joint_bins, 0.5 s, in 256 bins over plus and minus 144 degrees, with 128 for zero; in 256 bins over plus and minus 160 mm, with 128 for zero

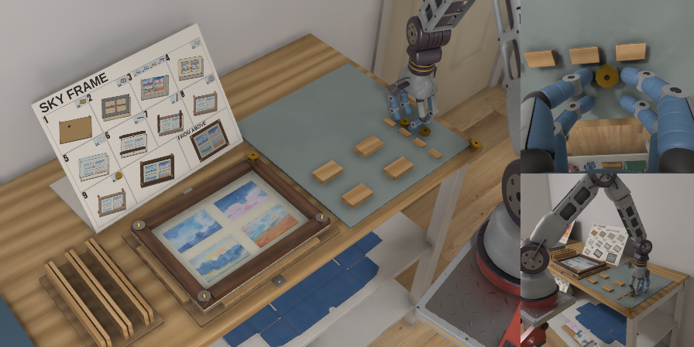R joints 35 38 115 0 27 -22, 693 -286 824, 0 0 -100, 98 -22 0, 31, tips 18 -24 146, 18 23 147, -18 23 146, -18 -23 146. Torso joints 403. Base. Camera 155 914 1919, 45 -53 -72, -76 -65 0

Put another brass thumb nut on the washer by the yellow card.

128 128 128 128 128 128 14 128 133 128 128 123 128 128 122 128 128 134 128 128 128 128 128
